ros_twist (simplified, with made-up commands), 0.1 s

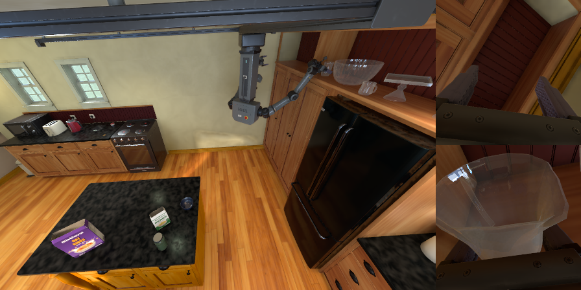R 438 -689 999, 62 -67 -41, -74 -67 0, 84. L 604 73 1050, 89 -45 3, 15 38 91, 94. Base. Camera -1631 -891 1367, 61 53 -59, 63 -78 -5

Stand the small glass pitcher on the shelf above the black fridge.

right_twist: {linear: {x: 0.004, y: -0.001, z: -0.027}, angular: {x: 0.00, y: 0.00, z: 0.00}}
right_gripper: {position: 0.074}
left_twist: {linear: {x: 0.000, y: 0.000, z: 0.000}, angular: {x: 0.00, y: 0.00, z: 0.00}}
left_gripper: {position: 0.094}
cmd_vel: {linear: {x: 0.000, y: 0.000}, angular: {z: 0.00}}
